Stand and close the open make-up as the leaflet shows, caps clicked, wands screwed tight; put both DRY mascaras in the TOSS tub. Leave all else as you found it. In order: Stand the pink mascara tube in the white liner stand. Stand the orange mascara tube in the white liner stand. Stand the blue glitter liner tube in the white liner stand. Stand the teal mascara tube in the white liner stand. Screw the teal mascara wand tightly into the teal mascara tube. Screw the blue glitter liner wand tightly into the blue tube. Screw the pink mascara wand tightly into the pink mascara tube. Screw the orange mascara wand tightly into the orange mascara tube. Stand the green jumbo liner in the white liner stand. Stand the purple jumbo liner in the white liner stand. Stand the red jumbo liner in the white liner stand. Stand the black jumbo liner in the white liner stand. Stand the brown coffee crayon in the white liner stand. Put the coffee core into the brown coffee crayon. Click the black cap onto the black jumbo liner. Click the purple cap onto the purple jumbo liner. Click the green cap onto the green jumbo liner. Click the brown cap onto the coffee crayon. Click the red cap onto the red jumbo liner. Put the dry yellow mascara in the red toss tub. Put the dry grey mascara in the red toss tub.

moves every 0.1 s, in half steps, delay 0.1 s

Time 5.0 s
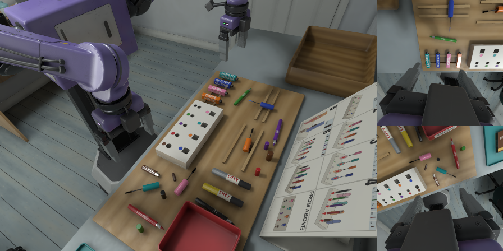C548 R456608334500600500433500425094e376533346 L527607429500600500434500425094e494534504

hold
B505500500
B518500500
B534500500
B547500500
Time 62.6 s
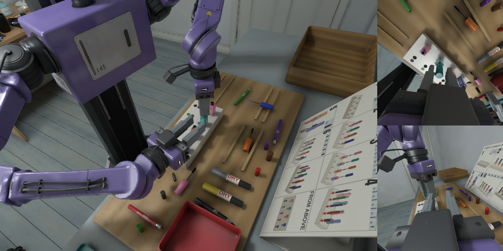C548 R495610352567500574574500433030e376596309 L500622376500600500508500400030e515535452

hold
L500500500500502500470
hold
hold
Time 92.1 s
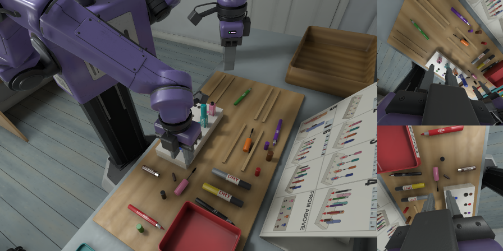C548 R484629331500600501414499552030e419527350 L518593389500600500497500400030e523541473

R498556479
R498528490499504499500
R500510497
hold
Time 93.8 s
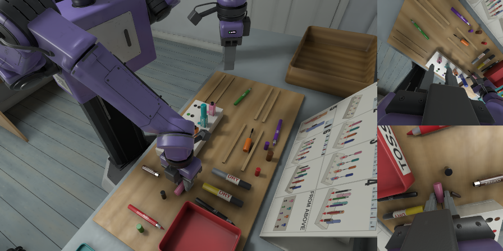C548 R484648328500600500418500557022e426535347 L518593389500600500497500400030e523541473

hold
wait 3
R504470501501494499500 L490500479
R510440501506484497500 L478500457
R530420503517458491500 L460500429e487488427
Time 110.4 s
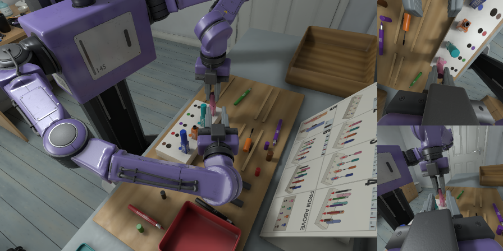C548 R508610362503500600600500497030e426596327 L507622389500600500409500541017e532566469

L501502501501650499500
L501502501501650499500e506546497
L501502501501648499500
L501502501501648499500e503546491
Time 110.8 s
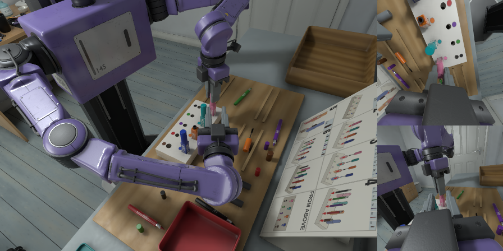C548 R508610362503500600600500497030e426596327 L507623389499600500461500592017e533571469

L501502501500648497500
L500502500500648500500
L499502501500648500500e500544497
L500502500500648500500
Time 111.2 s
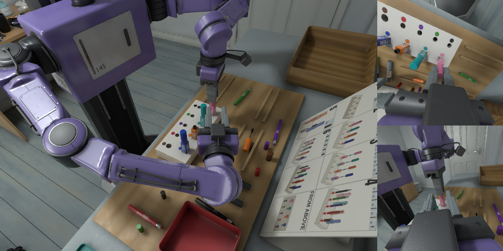C548 R508610363503500600600500497030e426596328 L507623389500600500552500586017e533580468

L501502501500650500500e497550494
L501502501501650499500
L501504501500650497500e494550492
L501504501500642497500
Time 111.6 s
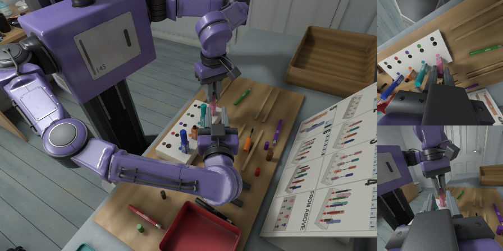C548 R508610362503500600600500497030e426596328 L507623389500600500596501529017e533586467

L501504501500602500500
L501502501500558500500
hold
L500502500501508499500
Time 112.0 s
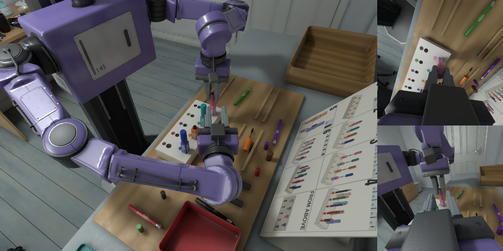C548 R508610363503500600600500497030e426596327 L507623389499600500597500475017e532591466

hold
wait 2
L501502501500500500513
hold
hold
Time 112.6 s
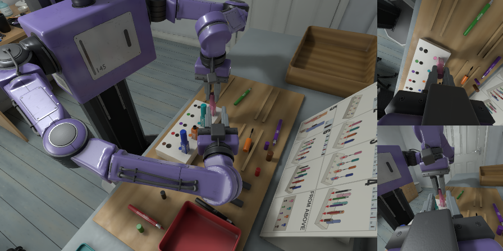C548 R508610363503500600600500497030e426596327 L507623389500600500596500474016e532591466

hold
hold
hold
L499500499
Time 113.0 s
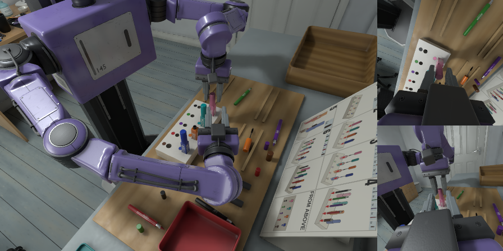C548 R508610363503500600600500497030e426596327 L507623389500600500596500473030e532591466

hold
hold
hold
R487484485 L500470500e501486493
R471468470 L501444499500494500500
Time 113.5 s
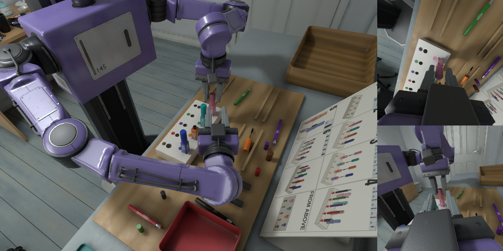C548 R508610362503500600600500497030e425596327 L507622389500600500596500474030e532591466

R461456457 L510432493500468500500
R459458459 L518440484500438500500
R472470471 L529458478500412500500
R487484485 L535472475500398500500e500448492
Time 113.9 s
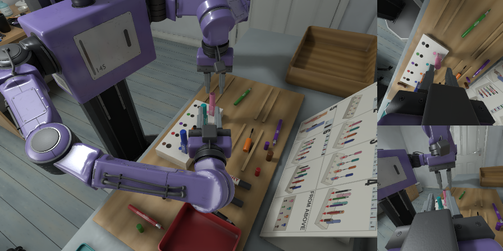C548 R502603356504500600600500496030e419593321 L510612387500600500600500500030e533582464

L539484474500390500500e498460487
L539492474500388500500e498466493
L537502472500388500500e498472493
L537514472499388499500e497476489
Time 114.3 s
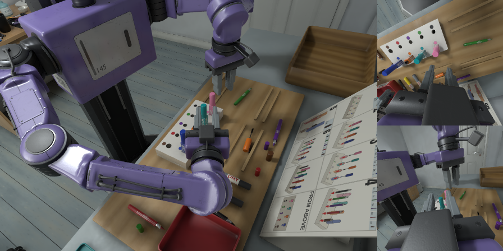C548 R501602355503500600600500497030e419593321 L515611383500600500585500553030e532577463

L537524472499388499500e497484486
L537530472499388499500e497486489
L537530472500390500500e497488486
L536532474500390500500e497490486
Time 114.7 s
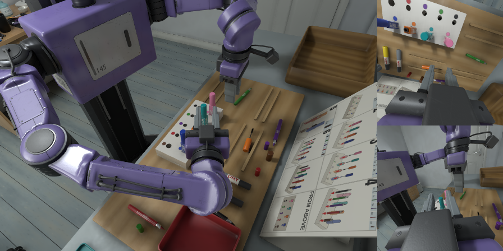C548 R501602355503500600600500497030e419593321 L522615378500600500529500596030e532573460

L536538474500390500500e497496483
L536546474499388499500e497500483
L539558474499388499500e497504480
L539568474499388499500e497510480
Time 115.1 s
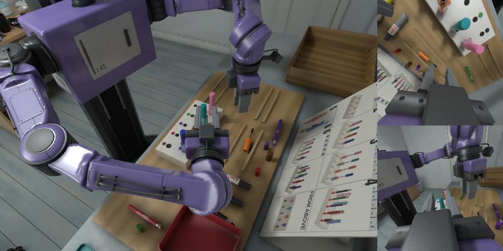C548 R501602355503500600600500497030e419593321 L528622373500600500467500594030e531572457

L537574472500388500500e495514476
L536576474500392500500
L531568477500406500500
L525554482499426499500
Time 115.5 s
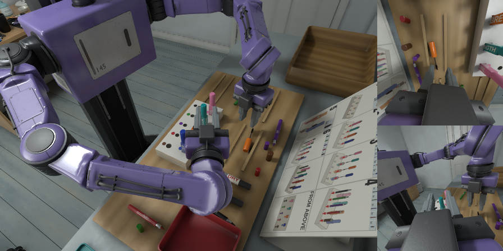C548 R501602355503500600600500497030e419593321 L535634369500600501419499558030e530574453

L515534490499454499500
L507516496499476499500
hold
hold
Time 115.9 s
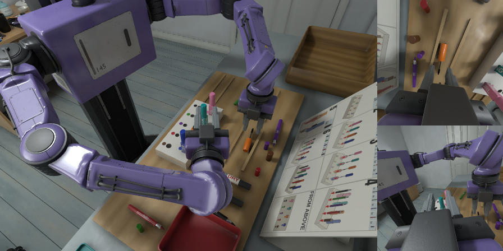C548 R501602355503500600600500497030e419593321 L536639368500600500408500540030e530575451

hold
L500520500500500500485
L499542499e500526497
L499558499500498500500
L499556499
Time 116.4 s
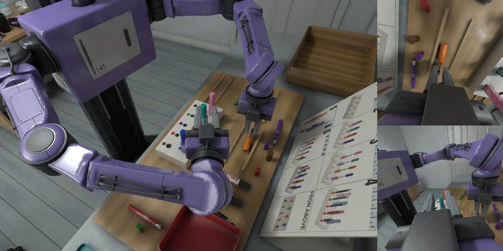C548 R501602355503500600600500497030e419593321 L536642368500600500408500540015e530577451

L500538500
hold
hold
hold
